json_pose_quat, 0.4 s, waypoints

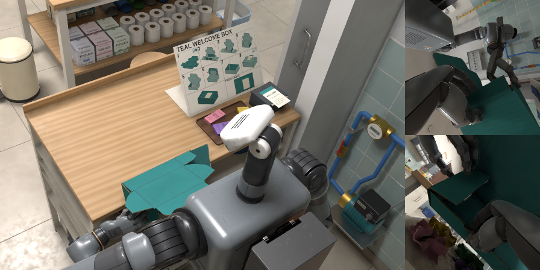R 396 -15 -22, 80 6 -60, 57 23 79, 0, tips 17 40 123, 24 55 124, 6 52 124, -13 48 120. L 391 112 60, 59 -80 -13, 67 57 -48, 40, tips 17 -20 123, 26 -76 124, 6 -77 125, -15 -78 121. Base. Camera -357 536 1357, 51 -45 -73, -57 -81 10
{"right": {"position": [0.396, -0.015, -0.022], "rotation": [0.336, 0.543, 0.710, 0.298], "gripper": 0.000, "thumb": [0.017, 0.040, 0.123], "index": [0.024, 0.055, 0.124], "middle": [0.006, 0.052, 0.124], "ring": [-0.013, 0.048, 0.120]}, "left": {"position": [0.391, 0.112, 0.060], "rotation": [0.497, 0.160, 0.734, -0.434], "gripper": 0.040, "thumb": [0.017, -0.020, 0.123], "index": [0.026, -0.076, 0.124], "middle": [0.006, -0.077, 0.125], "ring": [-0.015, -0.078, 0.121]}, "base": [0.000, 0.000, 0.000]}

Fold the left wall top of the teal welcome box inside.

{"right": {"position": [0.398, -0.016, -0.023], "rotation": [0.334, 0.543, 0.711, 0.296], "thumb": [0.023, 0.077, 0.102], "index": [0.022, 0.035, 0.114], "middle": [0.006, 0.042, 0.118], "ring": [-0.013, 0.045, 0.119]}, "left": {"position": [0.403, 0.102, 0.059], "rotation": [0.533, 0.199, 0.762, -0.308], "gripper": 0.066, "thumb": [0.017, 0.000, 0.123], "index": [0.027, -0.086, 0.125], "middle": [0.006, -0.086, 0.125], "ring": [-0.016, -0.086, 0.121]}, "base": [0.000, 0.000, 0.001]}
